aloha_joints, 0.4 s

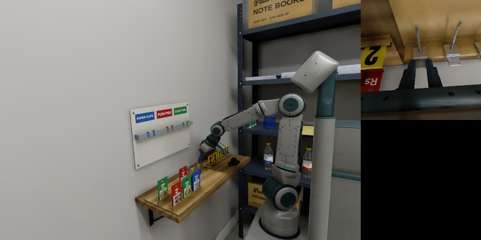R joints -40 -13 -42 127 -17 33 12, 475 -55 64, 52 -4 -85, 7 100 0, 19. Torso joints 258. Camera -53 885 470, 57 -81 -15, -82 -57 -5
[-0.699, -0.233, -0.738, 2.214, -0.295, 0.568, 0.206, 0.17, 0.258]

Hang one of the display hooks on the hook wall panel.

[-0.691, -0.273, -0.652, 1.993, -0.280, 0.835, 0.212, 0.13, 0.258]
